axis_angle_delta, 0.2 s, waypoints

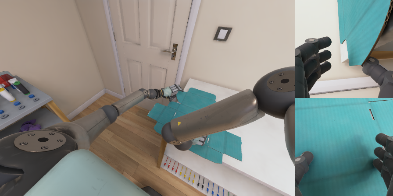R 526 -31 827, 71 -22 -67, -17 -98 14, 98, tips 0 -60 145, 23 57 147, 0 56 147, -23 57 147. L 815 147 836, 72 -68 -17, -11 13 -99, 40, tips 0 30 145, 23 -28 147, 0 -28 147, -23 -28 147. Base. Head 29 43. Camera 125 42 1393, 63 36 -69, 49 -87 0

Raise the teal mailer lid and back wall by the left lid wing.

right position: -0.2 -0.1 -1.0; rotation: -0.42 0.90 -0.12 1.9; gripper: 9.3; thumb: 0.0 0.6 0.1; index: 0.0 -0.3 0.0; middle: 0.0 -0.4 0.0; ring: 0.0 -0.4 0.0
left position: -0.9 -0.5 3.0; rotation: 0.56 -0.70 -0.43 8.3; gripper: 4.0; thumb: 0.0 0.0 0.0; index: 0.0 0.0 0.0; middle: 0.0 0.0 0.0; ring: 0.0 0.0 0.0
base: 0.0 0.0 0.0
